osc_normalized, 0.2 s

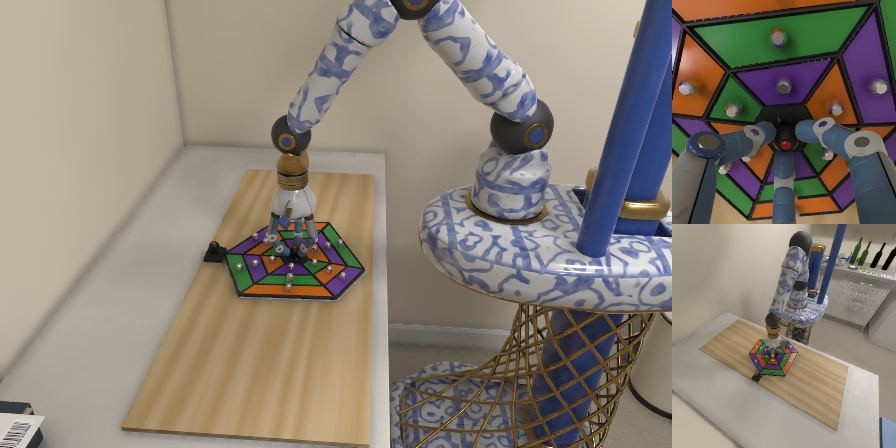R 484 44 44, -1 -2 -100, 84 -55 0, 20, tips 0 -17 147, 17 10 146, -15 9 147. Base. Camera 348 993 675, 5 -86 -51, -100 -7 2

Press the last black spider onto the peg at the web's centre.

[0.001, 0.001, 0.051, 0.000, 0.000, 0.000, 0.53, 0.000, -0.058, -0.003, 0.039, 0.023, 0.000, -0.051, 0.028, -0.001, 0.000, 0.000, 0.000]
